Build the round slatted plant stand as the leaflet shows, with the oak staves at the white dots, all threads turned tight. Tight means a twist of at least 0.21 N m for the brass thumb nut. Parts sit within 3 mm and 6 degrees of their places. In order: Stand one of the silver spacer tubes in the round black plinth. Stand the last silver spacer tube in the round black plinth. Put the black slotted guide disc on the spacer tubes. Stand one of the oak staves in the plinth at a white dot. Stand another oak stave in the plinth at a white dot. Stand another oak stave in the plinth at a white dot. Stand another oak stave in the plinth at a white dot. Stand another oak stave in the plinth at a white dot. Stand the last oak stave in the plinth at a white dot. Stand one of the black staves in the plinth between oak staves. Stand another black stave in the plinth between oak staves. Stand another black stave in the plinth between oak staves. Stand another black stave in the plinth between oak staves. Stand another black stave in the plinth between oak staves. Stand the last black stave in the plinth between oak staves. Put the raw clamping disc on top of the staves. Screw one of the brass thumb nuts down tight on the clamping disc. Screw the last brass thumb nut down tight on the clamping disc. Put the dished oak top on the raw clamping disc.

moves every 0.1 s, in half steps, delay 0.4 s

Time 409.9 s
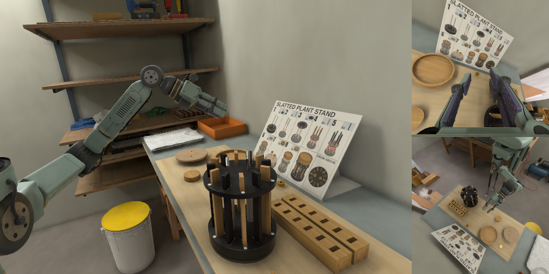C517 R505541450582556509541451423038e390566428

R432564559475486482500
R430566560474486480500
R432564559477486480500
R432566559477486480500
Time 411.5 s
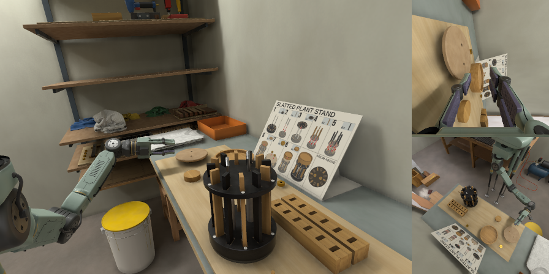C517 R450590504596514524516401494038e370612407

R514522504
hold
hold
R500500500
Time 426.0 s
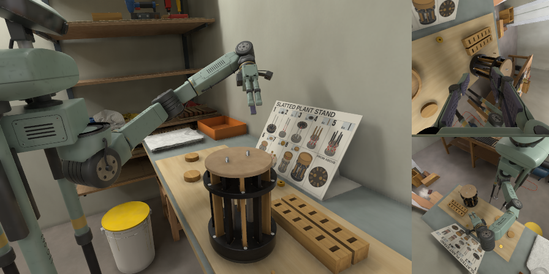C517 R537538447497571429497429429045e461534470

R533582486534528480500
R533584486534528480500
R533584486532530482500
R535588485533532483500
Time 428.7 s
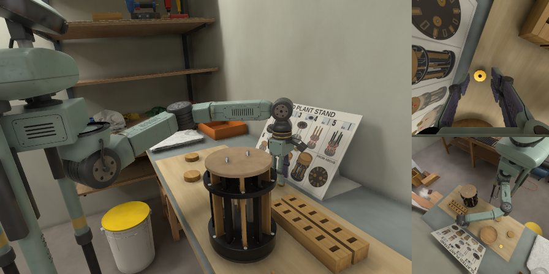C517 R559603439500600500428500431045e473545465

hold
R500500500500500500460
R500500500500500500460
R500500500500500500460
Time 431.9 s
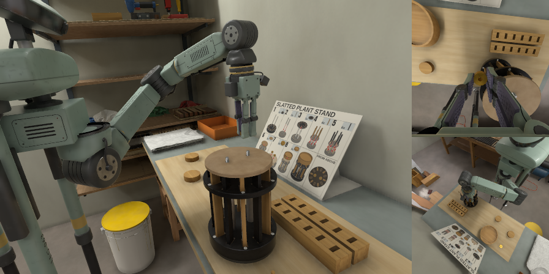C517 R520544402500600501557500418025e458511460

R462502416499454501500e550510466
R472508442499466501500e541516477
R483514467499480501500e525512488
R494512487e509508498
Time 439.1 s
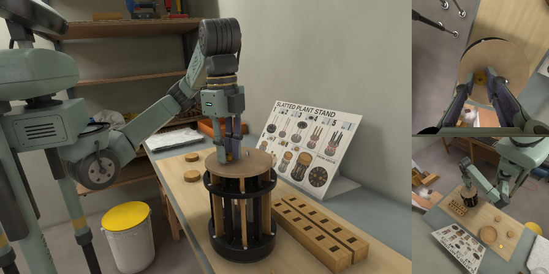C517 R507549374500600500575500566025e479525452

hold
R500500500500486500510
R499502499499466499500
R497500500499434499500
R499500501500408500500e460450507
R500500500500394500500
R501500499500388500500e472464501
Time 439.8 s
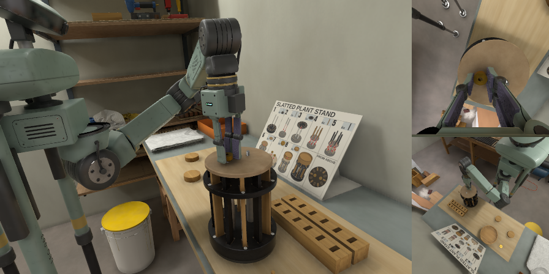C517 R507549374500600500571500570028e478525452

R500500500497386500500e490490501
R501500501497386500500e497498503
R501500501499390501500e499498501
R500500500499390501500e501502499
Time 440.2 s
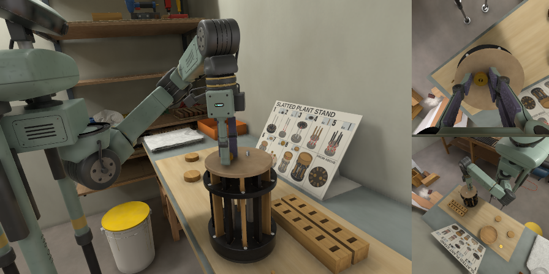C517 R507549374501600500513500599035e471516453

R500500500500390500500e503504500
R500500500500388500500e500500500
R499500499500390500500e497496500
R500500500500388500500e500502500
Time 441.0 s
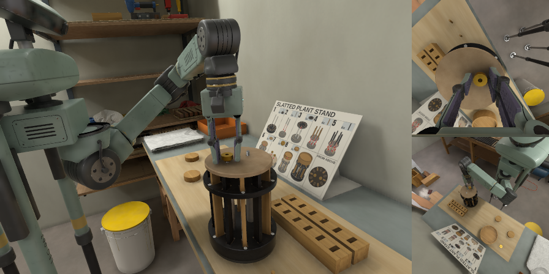C517 R507549374501600500400501510035e470514453

R500500500500388500500e504502499
R500500500500390500500e499498499
R500500500499388501500e497498500
R500500500499388501500e500502500
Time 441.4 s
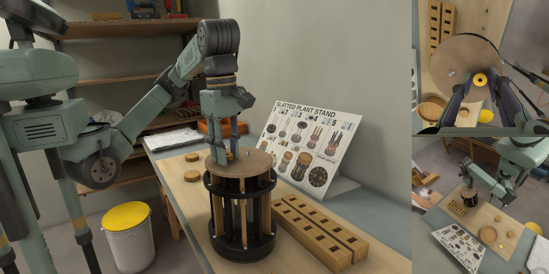C517 R507549374501600499424500435035e470514453

R500500500500390500500e503502500
R500500500500388500500e500498500
R500500500500388500500e497496500
R500500500499388501500e500502500
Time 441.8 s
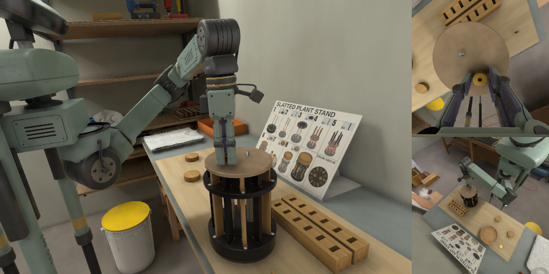C517 R507549374501600500494500400035e470514453

R500500500499388501500e503504500
R500500500500394500484e494494500
R500500500500420500500
R500500500500452500500
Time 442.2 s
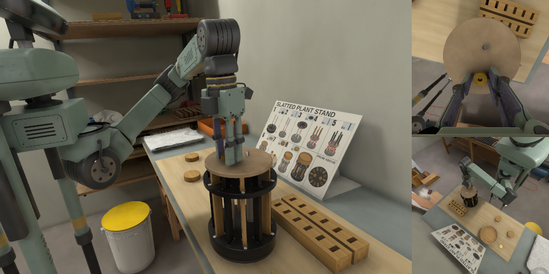C517 R507549374501600500568500426035e470513453

R500500500500500500500
R500500500500540500500
R500500500500576500500e537544502
R501500499500600500500
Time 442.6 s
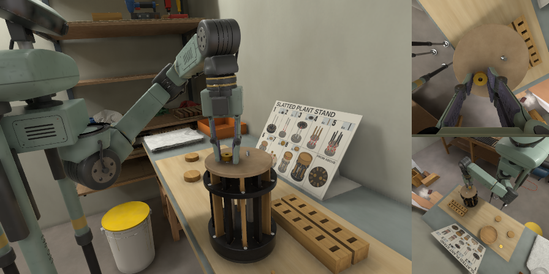C517 R507549374500600500599500483026e468512453

R501500499500612500490
R501500499500614500500e524532497
R501500499500616500500e504506499
R501500499501614499500e496494501
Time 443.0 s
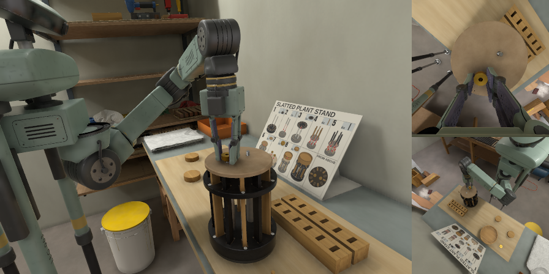C517 R507549374500600500587500451025e471515453

R501500499501614499500e500500500
R501500499500614500500e503504500
R500500497501616499500e504504499
R500500497501616499500e504504499
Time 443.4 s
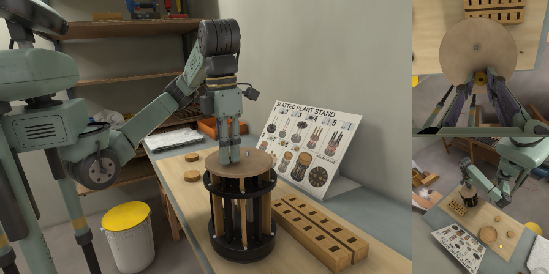C517 R507549375500600500523500403025e476522453

R500500497500614500500e501502499
R500500497501616499500e497496500
R500500497501616499500e497494500
R500500497501616499500e500498500
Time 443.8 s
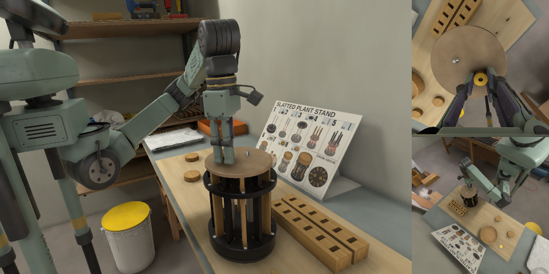C517 R507549375500600500445500416025e477523453

R500500497501616499500e500500500
R500500497501616499500e497496500
R497500497500616500500e496494501
R497500497499614499500e499498501
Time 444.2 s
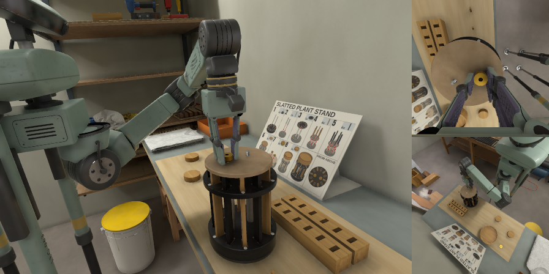C517 R507549375500600500401500483025e477523453

R499500499500614500500e500500500
R499500499501614499500e497496500
R499500499499614499500e496496501
R499500499500614500500e499498501
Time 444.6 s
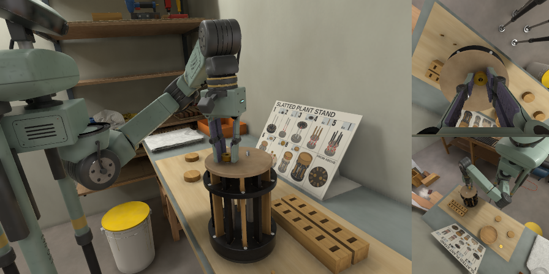C517 R507549375500600500421500561025e477523452

R499500499500614500500e503502500
R499500499500614500500e503506500
R499500499501616499500e510512496
R500500500500608500500
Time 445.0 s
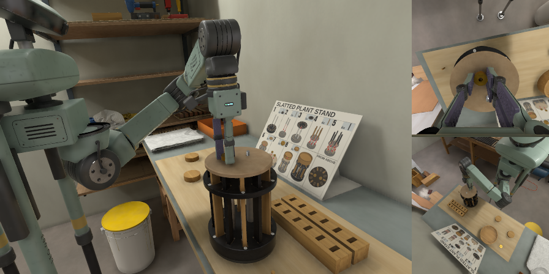C517 R507549374500600500501500600025e476522452

R500500500500568500500
R500500500501528499500
hold
hold
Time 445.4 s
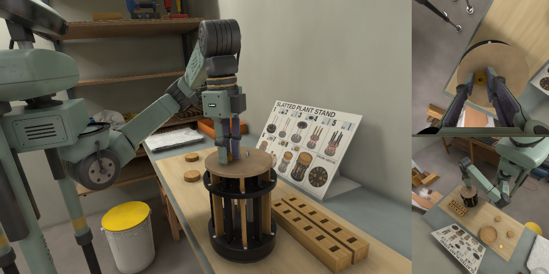C517 R507550374500600500567500575025e477524452

R500496500500486500510
R500494500500466500500
R500494500500434500500e471460507
R500498500500406500500
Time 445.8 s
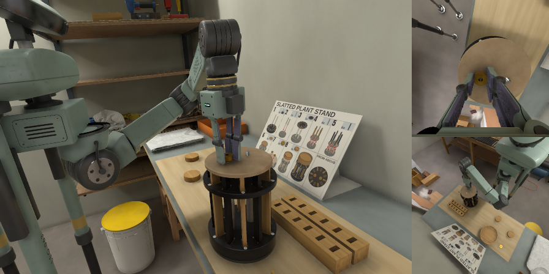C517 R507550374500600500581500559025e481528451

R500500500499392499500
R500500500499388499500
R500500500500386500500e472466501
R500500500499388501500e493492501
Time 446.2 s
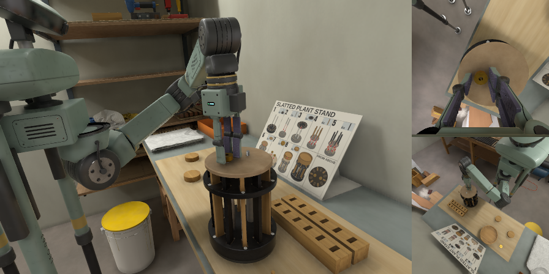C517 R507549374500600500557500582035e478523452

R500500500497388500500e501504501
R500500500499388499500e499498501
R500500500500388500500e497496500
R500500500499388501500e500500500
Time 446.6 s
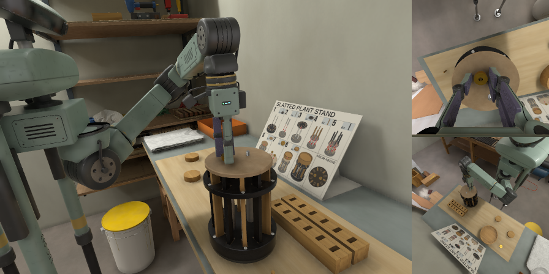C517 R507549374501600500480500598035e470513453

R500500500499386501500e500504503
R500500500500388500500e506508500
R500500500500386500500e503504500
R500500500500386500500e500500500
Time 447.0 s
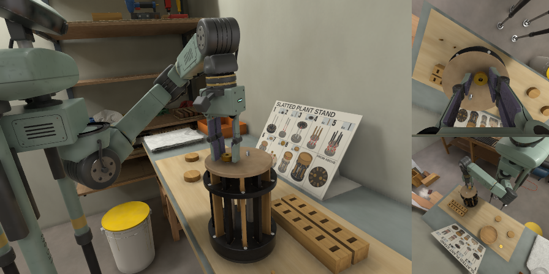C517 R507549374501600500415501553035e470513453

R500500500500388500500e501502501
R500500500500388500500e501504501
R500500500497388500500e499500501
R500500500497390500500e496496501
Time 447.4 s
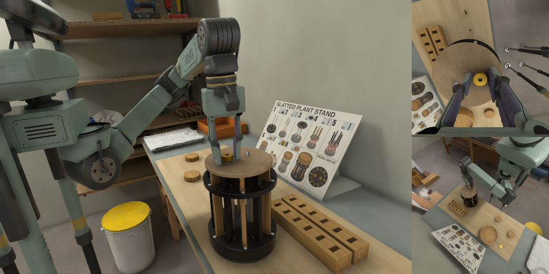C517 R507549374501600500403501474035e470514453

R500500500500388500500e500498500
R500500500500386500500e501502499
R500500500500386500500e499498499
R500500500499388501500e497496500
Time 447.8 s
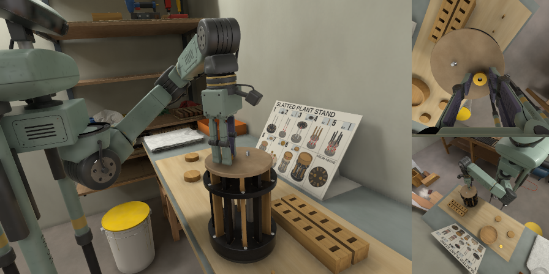C517 R507549374501600499451500413035e470514453

R500500500499388501500e500500500
R500500500500388500500e501502501
R500500500500388500500e497496500
R500500500500392500484e497496500
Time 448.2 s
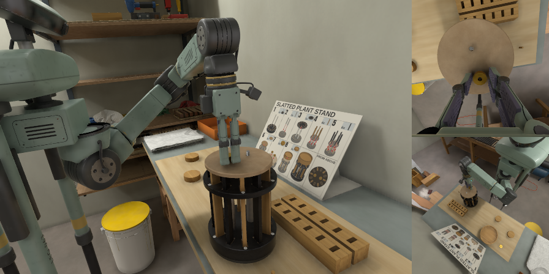C517 R507549374501600500531500405035e470514453

R500500500500418500500
R500500500500454500500e492490500
R500500500500500500500
R501500499500540500500
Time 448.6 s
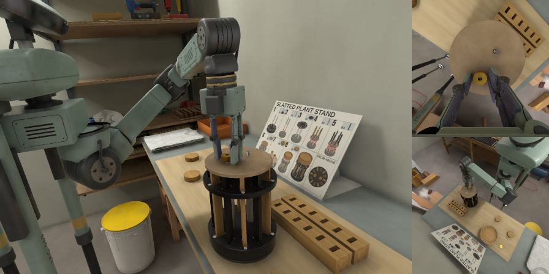C517 R507549374501600500590499457035e470513453

R501500499500576500500
R501500499500602500500e544558501
R501500499500614500490e537546496
R501500499500618500500e520526498
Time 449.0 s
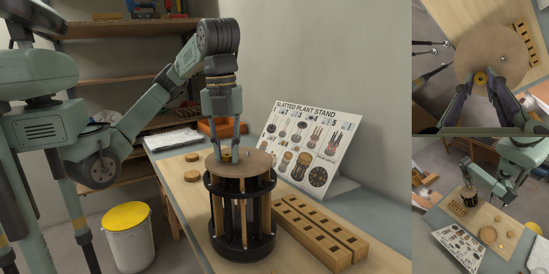C517 R507549374501600500597499477026e469512453

R501500499500618500500e506508500
R501500499500616500500e500500500
R501500499500614500500e506506497
R501500499500616500500e507508496
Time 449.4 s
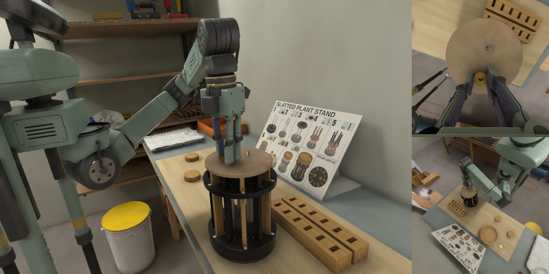C517 R507549374501600500559500420025e476521453

R500500497501616499500e503500497
R500500497501618499500e499494499
R500500497501618499500e500498497
R500500497501616499500e501500499
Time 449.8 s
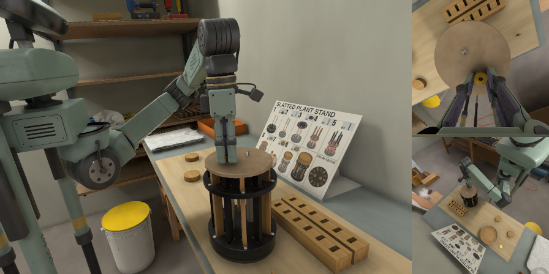C517 R507549375500600500482500402025e476522453

R500500497501616499500e499496499
R500500497501620499500e497494500
R500500497501618499500e499498499
R497500497500618497500e501500499
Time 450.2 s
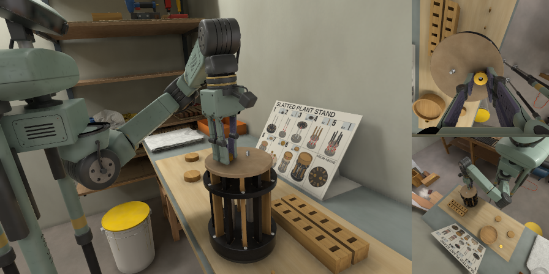C517 R507549375500600500416500446025e477523453

R497500497499616499500e499498501
R499500499500616500500e496496501
R499500499500618500500e500500500
R499500499500616500500e501504501
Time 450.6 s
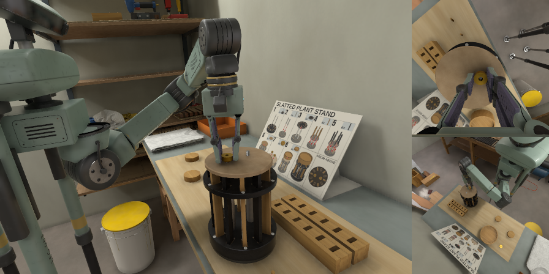C517 R507549375500600500403500526025e477522452

R499500499500616500500e499498501
R499500499501616499500e496496501
R499500499501614499500e500500500
R499500499500614500500e503504500
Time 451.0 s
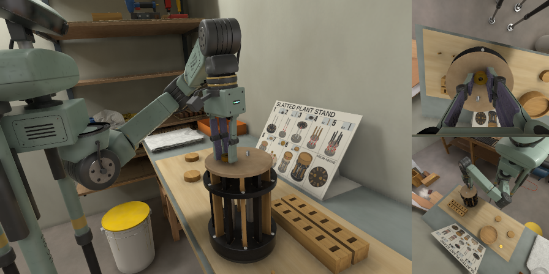C517 R507549374500600500453500588025e477522452

R500500500500614500500
R500500500501608499500e522528494
R500500500501568499500
R500500500501526499500
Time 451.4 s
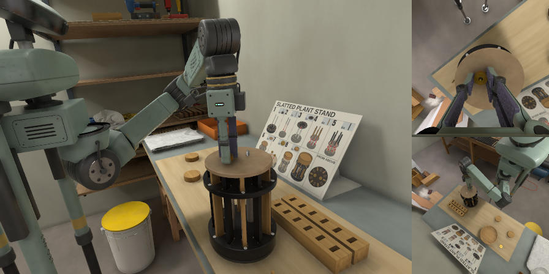C517 R507549374501600500533500594025e476522452

hold
hold
R500498500500486500510e490486504
R500498500500466500500
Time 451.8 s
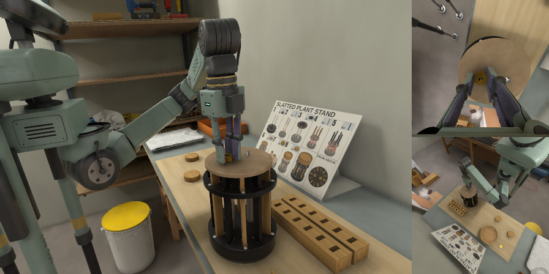C517 R507549374500600500581500558025e480527452

R500498500501434499500
R500500500500406500500
R500500500500390500500e453442505
R500500500500386500500e462454502
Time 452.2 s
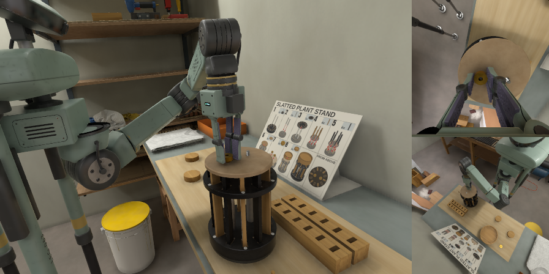C517 R507549374500600499578500563026e479526452

R500500500499384499500e477474502
R500500500497388500500e493494504
R500500500497388500500e500502503
R500500500499388501500e503504500
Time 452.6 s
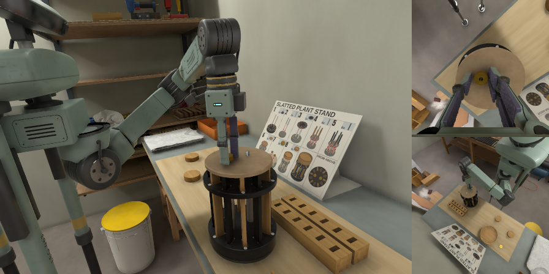C517 R507549374500600500522499598035e473517453

R500500500500386500500e499498499
R500500500500386500500e497496500
R500500500500386500500e500500500
R500500500499386501500e507508502
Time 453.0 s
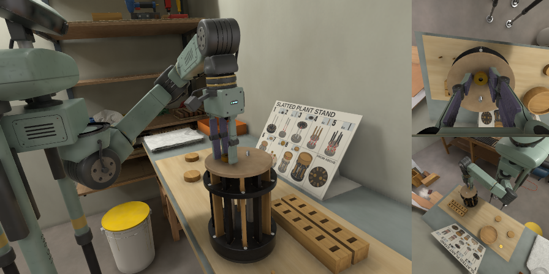C517 R507549374501600500444501583035e470514453

R500500500499388501500e507510502
R500500500500388500500e499500501
R500500500500388500500e496496501
R500500500500388500500e499500501
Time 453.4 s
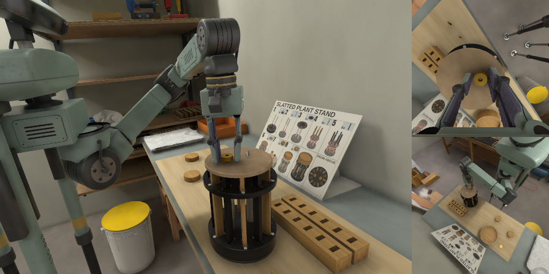C517 R507549374501600500401501515035e470513453

R500500500500388500500e501504501
R500500500500386500500e499500501
R500498500499384499500e496496501
R500500500500384500500e499500501
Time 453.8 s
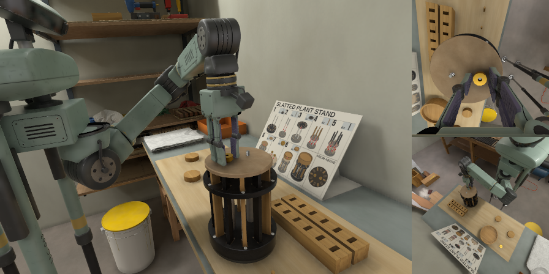C517 R507549374500600500420500439035e470514453

R500500500499388501500e501502501
R500500500499388501500e499498501
R500500500500386500500e496494501
R500500500500386500500e500500500
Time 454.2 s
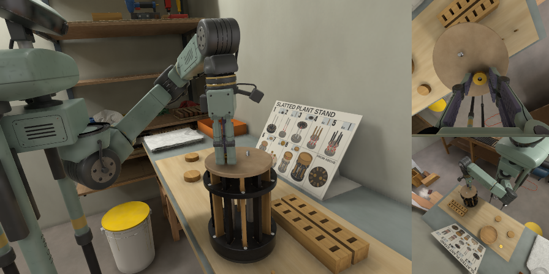C517 R507549374501600500490500400035e470513453

R500500500500386500500e506508500
R500500500500390500465e494494500
R500500500500416500500
R500500500500452500500
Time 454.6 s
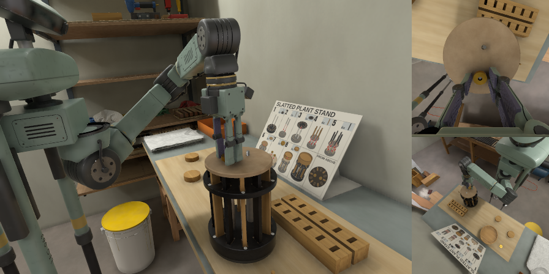C517 R507549374501600500565500424035e469513453

R500500500500500500500
R501500499500540500500
R501500499500576500500e535546503
R501500499500602500500
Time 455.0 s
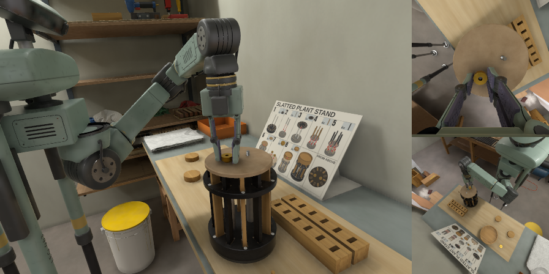C517 R507549374501600500598500482026e468511453

R501500499500612500500
R501500499500616500500e530538497
R501500499500616500500e511514498
R501500499500616500500e504504499
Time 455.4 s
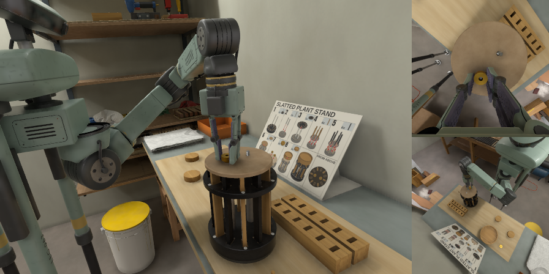C517 R507549374501600500587500450025e471515453

R500500497500616500500e501502499
R500500497500616500500e499496499
R500500497501614499500e499494499
R500500497501618499500e501500499
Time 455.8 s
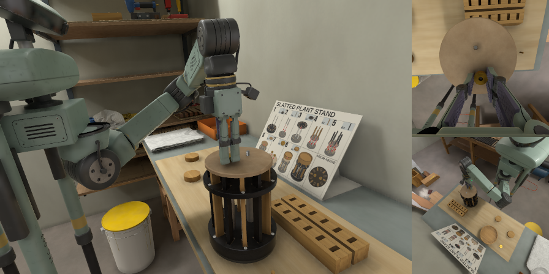C517 R507549375501600500522500403025e477522453

R500500497501618499500e503502497
R500500497501616499500e499496499
R499500496501616499500e497492500
R499500496501614499500e502496496
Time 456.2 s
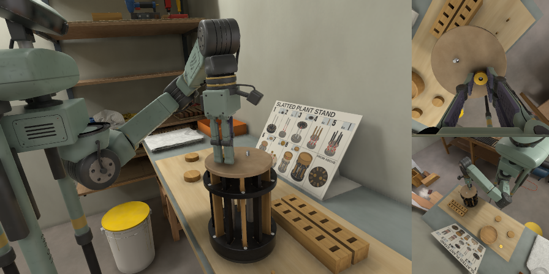C517 R507549375501600500444500417025e476522453

R497500497501618499500e501500499
R497500497501616499500e497496500
R497500497501616499500e496496501
R499500499500614500500e500500500
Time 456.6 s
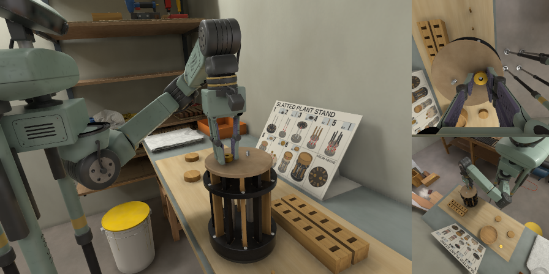C517 R507549375500600500401500484025e476522453

R499500499500618500500e501504501
R499500499500616500500e503504500
R499500499500616500500e504506499
R499500499500614500500e503506500
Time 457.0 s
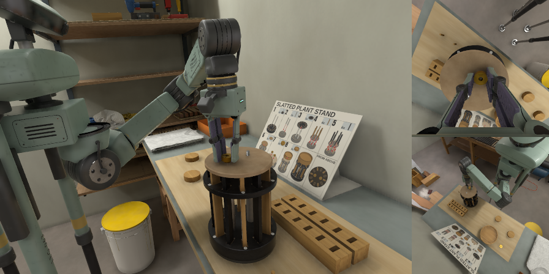C517 R507549374501600500421500562025e476522452

R499500499500616500500e499500501
R499500499501614499500e497494500
R500500500501614499500e506506500
R500500500501606499500
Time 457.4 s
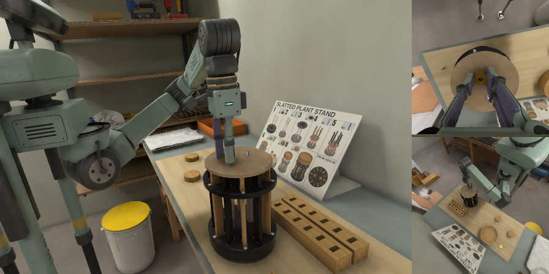C517 R507549374501600500492500600025e477523452

R500500500501568499500
R500500500501526499500
hold
hold
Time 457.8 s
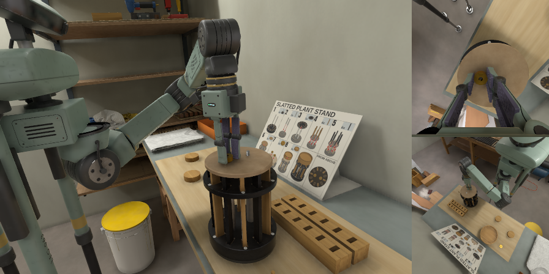C517 R507549374500600500568500573025e477523452

R500500500500486500510
R500500500500468500500
R500500500501436499500e471460507
R500500500500406500500
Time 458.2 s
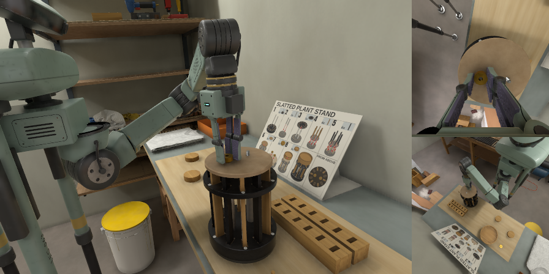C517 R507549374500600500581500558025e480527452

R500498500500388500500
R500500500500386500500
R500500500499386499500e472466501
R500500500497386500500e491494502
